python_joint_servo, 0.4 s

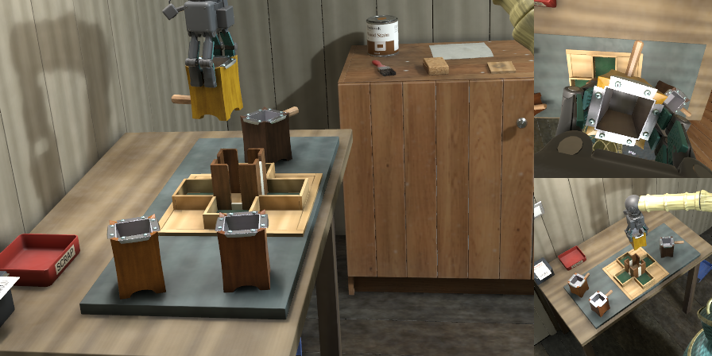R joints 152 39 25 93 -49 -78 52, 741 -403 275, -1 -4 -100, -50 -86 4, 80. Torso joints 518. Camera 775 1277 727, -7 -92 -38, -99 10 -8
arm.servo_j([2.649, 0.688, 0.431, 1.622, -0.847, -1.366, 0.910])
arm.gripper.move(0.080)
torso.move(0.518)

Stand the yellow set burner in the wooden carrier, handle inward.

arm.servo_j([2.646, 0.530, 0.373, 1.632, -0.680, -1.300, 1.458])
arm.gripper.move(0.068)
